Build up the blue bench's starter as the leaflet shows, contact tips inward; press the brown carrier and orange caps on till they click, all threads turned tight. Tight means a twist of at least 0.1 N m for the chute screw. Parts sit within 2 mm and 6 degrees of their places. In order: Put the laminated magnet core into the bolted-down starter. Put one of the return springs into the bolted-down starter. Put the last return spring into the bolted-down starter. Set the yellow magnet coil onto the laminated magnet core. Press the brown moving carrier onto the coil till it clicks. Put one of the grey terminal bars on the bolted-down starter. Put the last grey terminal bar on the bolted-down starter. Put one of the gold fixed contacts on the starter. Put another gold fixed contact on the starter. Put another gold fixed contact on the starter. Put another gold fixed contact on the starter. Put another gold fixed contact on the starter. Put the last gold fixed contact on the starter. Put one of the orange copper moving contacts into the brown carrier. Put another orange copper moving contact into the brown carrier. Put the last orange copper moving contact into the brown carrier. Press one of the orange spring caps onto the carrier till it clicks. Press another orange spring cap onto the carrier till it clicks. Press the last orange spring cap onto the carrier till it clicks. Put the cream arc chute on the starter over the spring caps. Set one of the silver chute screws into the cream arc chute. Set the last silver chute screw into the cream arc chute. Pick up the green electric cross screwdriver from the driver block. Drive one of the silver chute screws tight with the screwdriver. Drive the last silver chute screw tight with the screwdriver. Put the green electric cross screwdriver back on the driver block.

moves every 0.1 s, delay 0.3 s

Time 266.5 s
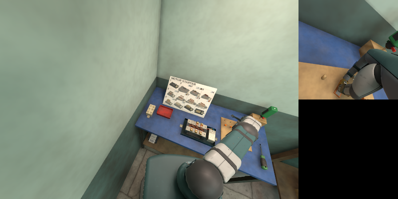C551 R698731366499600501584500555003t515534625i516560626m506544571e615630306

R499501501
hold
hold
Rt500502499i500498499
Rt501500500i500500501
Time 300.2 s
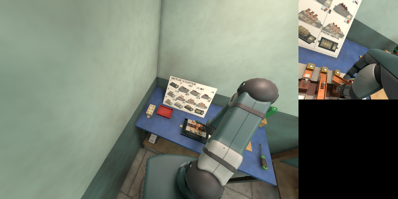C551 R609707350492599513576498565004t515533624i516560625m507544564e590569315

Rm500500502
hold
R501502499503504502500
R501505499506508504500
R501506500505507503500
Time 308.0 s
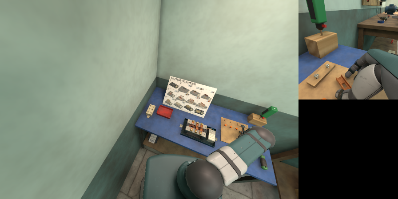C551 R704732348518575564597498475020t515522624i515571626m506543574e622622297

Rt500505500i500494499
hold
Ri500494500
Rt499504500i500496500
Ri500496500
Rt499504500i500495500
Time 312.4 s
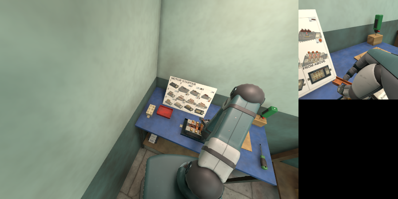C551 R609705361487575565597498522005t516532624i516559625m507544564e592581322

Rt501505499i500494499
Ri500495499m500500501
Rt501503500i500496499m500500502
Rt501503499
Rt501504499m500500502
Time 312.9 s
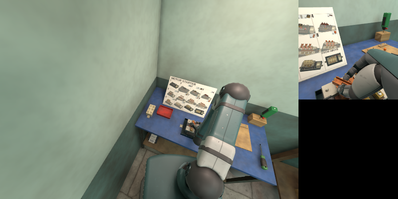C551 R593708356481575564595498531005t516532624i516559626m507544564e587585328

R500501500500499500500
R499503500500499498500
R499505500
R500505500
R500505501
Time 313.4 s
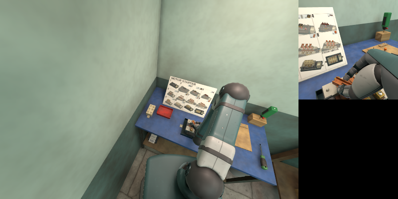C551 R593708357481575564595498532005t516531624i516559626m507544567e586585328

R500505500
R500506500
R500506500
R500505500
R500505500
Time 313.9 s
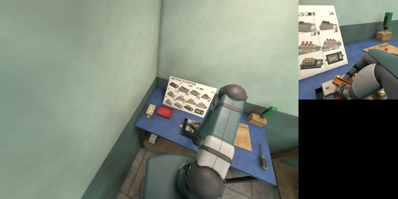C551 R593711357481575564594496533005t516532624i516560626m507544567e587589329

R500504499
hold
R500500500
hold
hold
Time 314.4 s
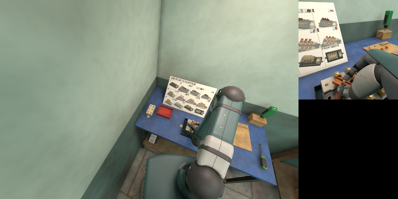C551 R593714357481575564594496533005t516532624i516559626m507544567e587592330

Rt500502499i500498499
Rt500501500i500499500
Rt500498500i500502500
Rt500496500i499504500
Rt500494500i500508499m500500502
Rt500497500i500506500m500499503
Rt499500500i500503500m499499505
Rt499501500
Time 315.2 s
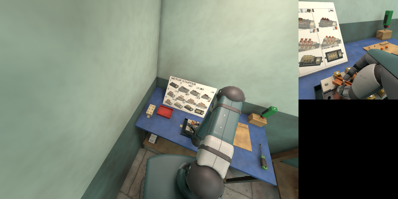C551 R593714357481575564594496533008t516530624i515561626m507544567e587592330

hold
Rm500500502
Rm500501502
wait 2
R499499504497495496500t500492500i500507500
R499498509493491492500
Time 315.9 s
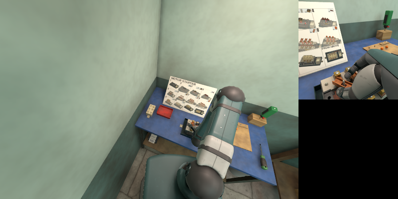C551 R593714357481575564594496533013t515527624i515567626m506543574e587592330

R499498510491489491500
R498498510491489491500
R498498510492489491500
R498498511492489492500
R498499510492489492500
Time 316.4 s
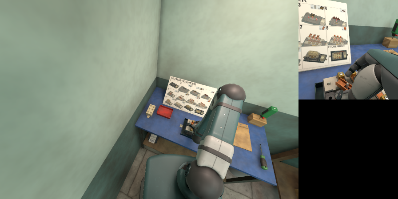C551 R592713360482583553589490545024t515520624i515574626m506544574e586588330

R498498510493489492500
R501498509494491493500
R504499508495494495500
R507499506497497497500
R509499504498499498500
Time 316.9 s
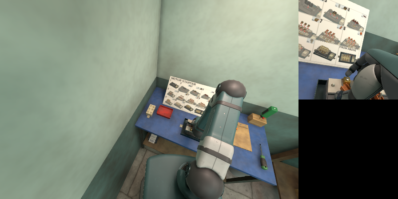C551 R592713365487592537575485564025t515519624i515574626m506544574e582583329

R506500501
R502500500
hold
hold
R505480501499500499500t500506500i500494500
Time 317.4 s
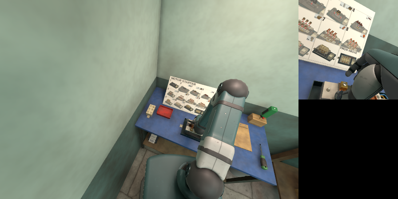C551 R595713367490594532572485568025t515519624i515574626m506544574e582581328

R512463503498500499500
R526470507496500497500i500494500
R540487510494500496500i500496499
R549496511493500495500t501510498i501489497m500500498
R551499509492500495500t500503499i500496499m500499500
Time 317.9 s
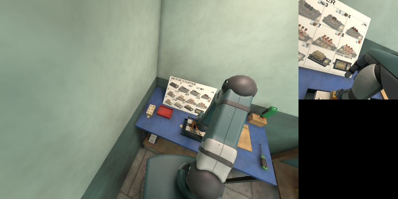C551 R597705367491595531572485568019t515523624i516570626m506544574e581572324

R551499505492500496500t501508498i501492498m500500498
R551499502493500496500t499497501i499505501m500500501
R552499500493500496500
R553499498493500496500i499506502
R552499495493500497500
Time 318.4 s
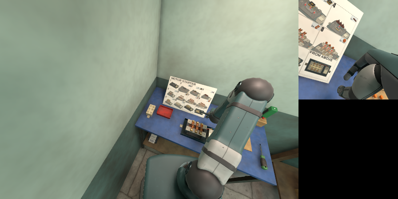C551 R625701372500599517571489570005t516531623i516560624m506543573e589570318

R551500493493500497500t500499500
R551504491493499497500
R549509490493499497500
R542521490495500498500
R534533491496500498500
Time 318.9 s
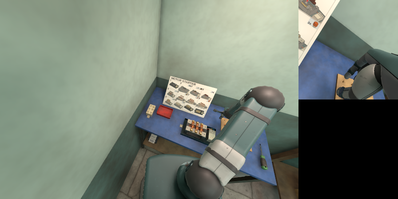C551 R653702370505600503570494571013t515527624i515567626m506544574e599575313

R522542493
R511544496499500499500
R504529498
hold
hold
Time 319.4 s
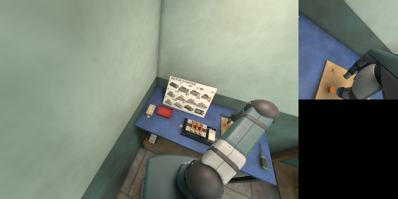C551 R671718365507600495569499572013t515527624i515567626m506544574e609592311

hold
R500509499
R501517499
R501518499
R500515500
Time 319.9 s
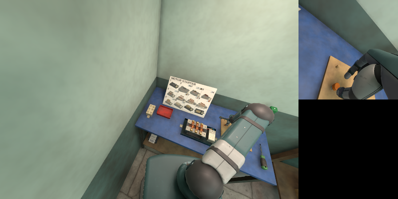C551 R672723365508600495569498572013t515527624i515567626m506544574e611599312

R500508500
hold
hold
hold
Rt500505500i500494500
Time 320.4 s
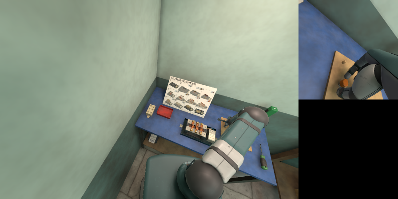C551 R672730365508600494569498572013t515527624i515567626m506544574e611606313

hold
Ri500493499
Rt500504500i501493499
Ri501494500
Rt500502499i500498499
Rt501506498i501494498m500500498
Rt501507498i501493497m500500497
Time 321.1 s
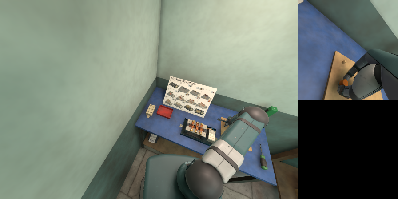C551 R672730365508600494569498572005t515532624i516560625m506544574e611606313

Rt501508498i501493498m500500497
Rm500500497
Ri501493498m500500497
Rm500500497
hold
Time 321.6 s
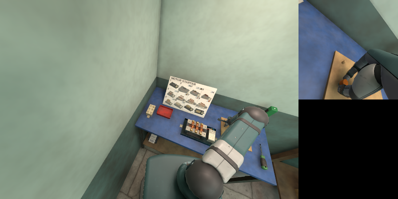C551 R672730365508600495569498572004t515533624i516558625m506544572e611606312

R500496500m500500497
R500491500
R500478500
R500460500m500500497
R495450500
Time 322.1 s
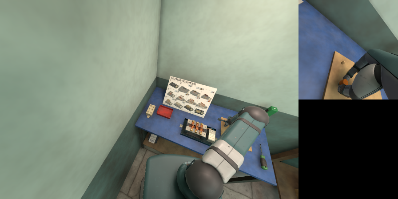C551 R672729365508600495569498572004t515533624i516558625m506544567e611605312

R486450501500498501500
R473461502499496500500m500501498
R459476503499495500500
R450490502500494501500
R446497500500493501500
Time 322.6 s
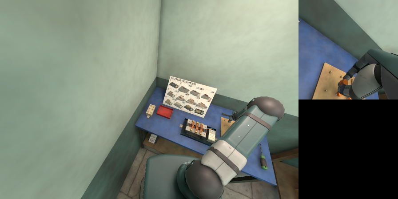C551 R668707365509599495568498573004t515533624i516558625m506544564e607586311

R445500498500493500500
R445500496500493500500
R445500494499493501500
R445501492499492501500
R446501489500492500500
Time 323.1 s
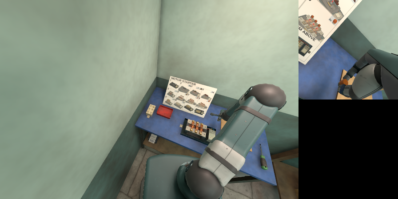C551 R641703364510599496558497581004t515533624i516558625m506545562e597572312

R447500486500493500500
R449503484500493501500
R452508484499493501500
R464508488499494501500
R483504495
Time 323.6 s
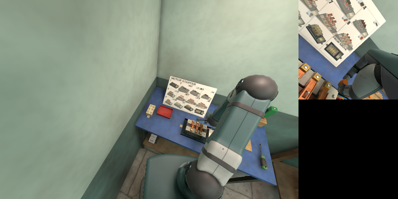C551 R612703358510599497546498589004t515533624i516558625m506545562e586565315

hold
hold
hold
hold
R500504501500499500500
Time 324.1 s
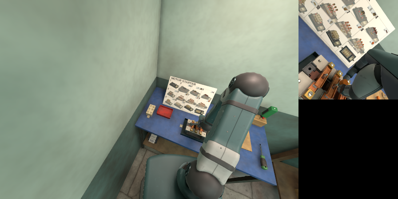C551 R600705354510599497540499591004t515533624i516558625m506545562e581565319

R500507501500499499500
R500507501
R500507500
R500507500
R500507500
